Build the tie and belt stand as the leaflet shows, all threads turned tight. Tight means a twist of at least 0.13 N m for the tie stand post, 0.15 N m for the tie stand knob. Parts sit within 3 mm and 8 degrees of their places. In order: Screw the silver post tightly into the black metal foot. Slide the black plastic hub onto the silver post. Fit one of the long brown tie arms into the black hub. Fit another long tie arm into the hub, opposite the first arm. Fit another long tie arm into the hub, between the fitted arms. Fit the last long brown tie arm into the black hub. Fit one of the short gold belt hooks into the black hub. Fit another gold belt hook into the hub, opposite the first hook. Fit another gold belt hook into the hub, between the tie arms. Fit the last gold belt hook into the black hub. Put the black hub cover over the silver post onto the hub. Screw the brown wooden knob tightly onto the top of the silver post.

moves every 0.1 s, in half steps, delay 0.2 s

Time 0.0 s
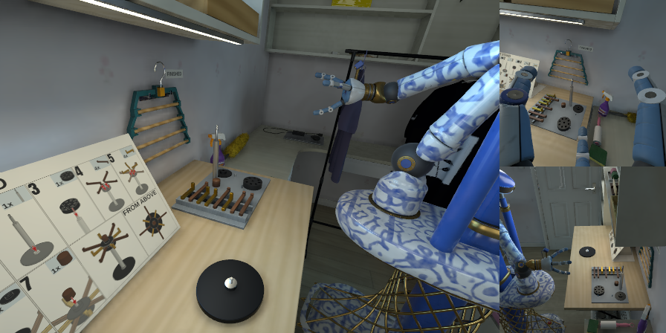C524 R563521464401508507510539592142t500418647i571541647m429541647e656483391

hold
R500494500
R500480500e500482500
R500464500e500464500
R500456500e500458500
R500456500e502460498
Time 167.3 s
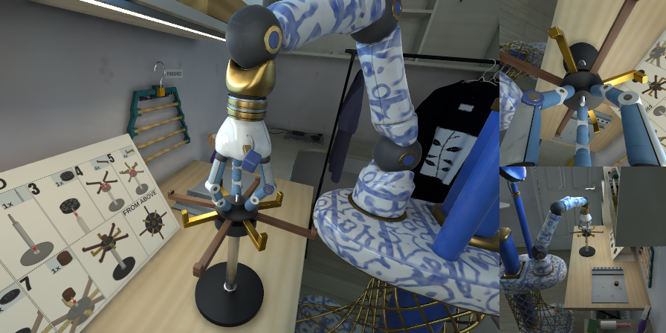C524 R498559331499600500407499537031t500476645i520511646m479511646e558476383

Ri505504501m496503501
Rt500502500i498499500m502499500
Rt500508498i491495497m509495497
Rt500512497i485491495m515491495
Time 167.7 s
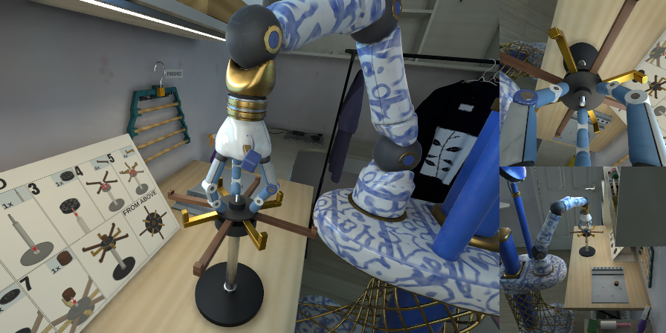C524 R498559331499600500407499537049t500467646i528516646m472516646e558476383

R500494500t500510497
R500476500t500496502i505503503m495503503
R501462508499496503500t500492503i510506504m491506504
R503464531498488511500i510506504m490506504
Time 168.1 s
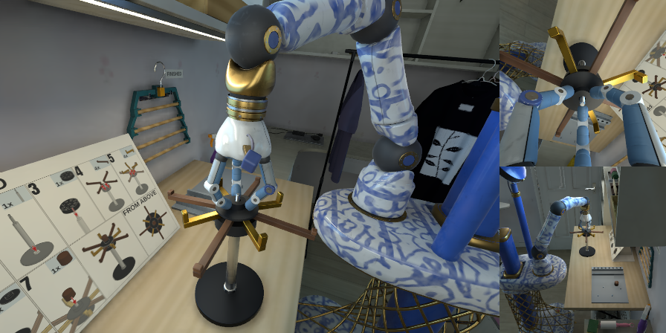C524 R498558331499600500407499538026t500477644i517510643m482510643e559476383

R507472557499480520500t500495501i506503501m494503501
R510482584499472526500t500498500i502501500m498501500
R510496601499464532500
R508508612504458533500
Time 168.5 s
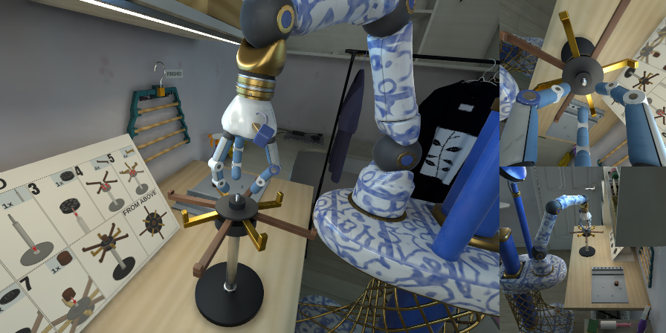C524 R499551337491600499405492529046t500469647i527516647m473516647e568471387

R502518614509456529500
R494530615515452522500
R491538612519452516500
R488546609521452511500
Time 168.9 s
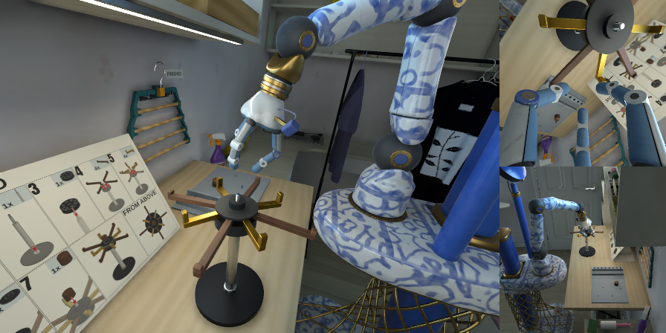C524 R499553362468594494405468499048t500468647i528516647m472516647e592464387

R484548606524450508500
R481552603526452505500
R479556604527452503500
R478558602527452498500
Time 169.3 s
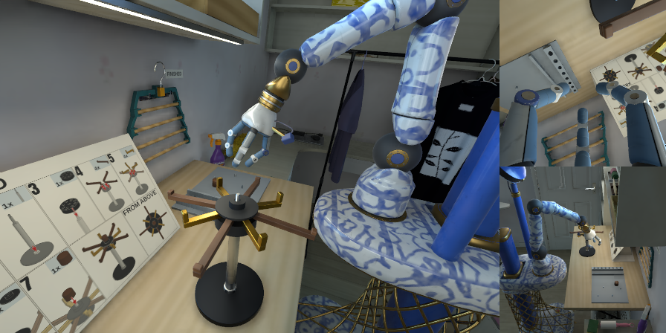C524 R496562386460592494417461461048t500468647i528516647m472516647e592464390

R474558602526454495500e436522569
R470556601524456489500
R466556598520458484500
R459558596517460477500
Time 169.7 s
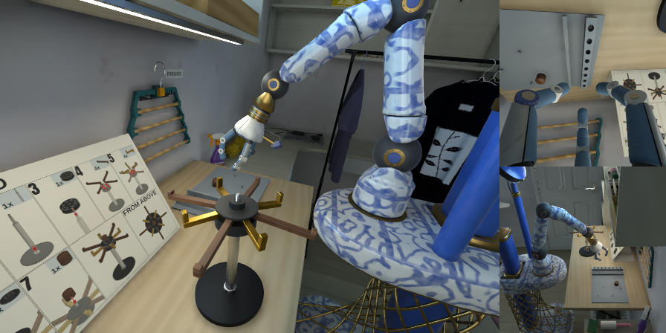C524 R491575409461592498437472427048t500468647i528516647m472516647e580468402

R452560593512464470500
R451558585508470465500
R455556573506476466500
R463552556505482473500
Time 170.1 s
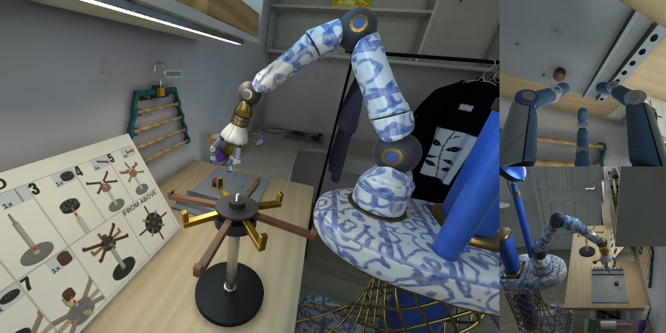C524 R482588431478597498459489409048t500468647i528516647m472516647e562479419

R474548538504488482500
R485544518503494490500
R495536504
R500518500
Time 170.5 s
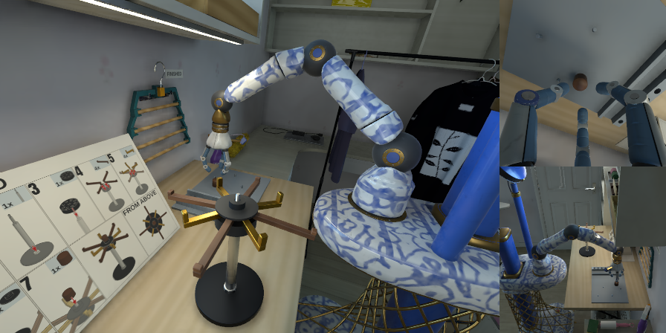C524 R475600444499600499472499404048t500468647i528516647m472516647e546497428

hold
R499500498
hold
hold
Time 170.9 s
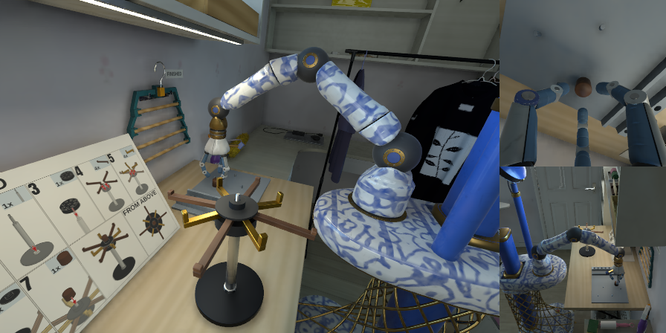C524 R475605444500600500473500404048t500468647i528516647m472516647e544500429

hold
hold
R500512500m501499500
R500526500t500504499i495497499m506497498
R499528498t500502500i498499500m502499500
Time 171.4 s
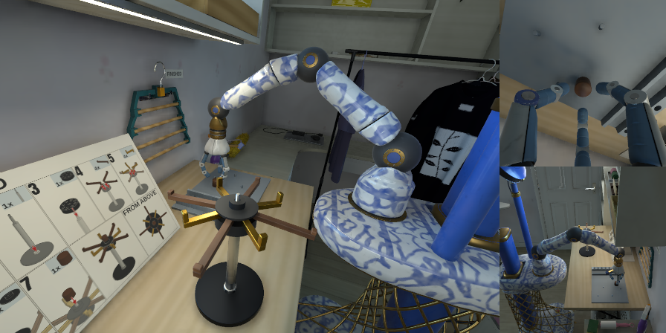C524 R474605444500600500473500404048t500468647i528516647m472516647e544500429

R499524498t500503500i496498499m504498499
R500524500t500507498i492496497m508495497
R501522502t500500501i500500501m499500500
R501512502t500498501m497502501
